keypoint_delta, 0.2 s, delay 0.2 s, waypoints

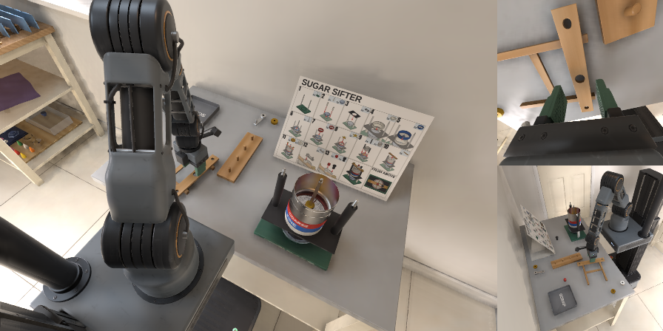R -149 672 526, 0 100 0, 80 0 -60, 50. Base. Camera 741, 4 78 62, 100 -5 0

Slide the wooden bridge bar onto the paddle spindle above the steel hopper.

R501529500500500501499501500 B500500500
